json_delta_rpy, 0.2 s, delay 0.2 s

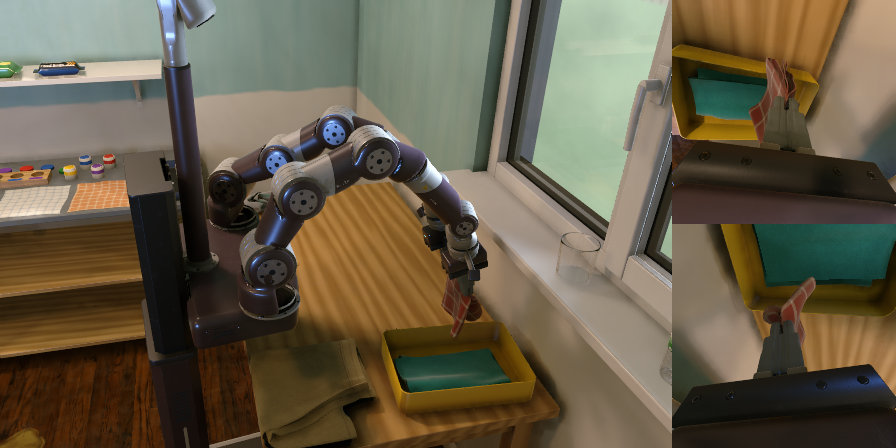R 542 -203 237, 25 11 -96, -97 9 -24, 2. L 555 -104 237, 23 -14 -96, 97 -8 24, 3. Base. Camera -163 -1214 1074, 30 82 -49, 94 -34 1

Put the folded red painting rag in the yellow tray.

{"right": {"grip": 0.00}, "left": {"grip": 0.00}, "base": {"forward": -5.8, "left": -10.3, "turn_left": -2.3}}
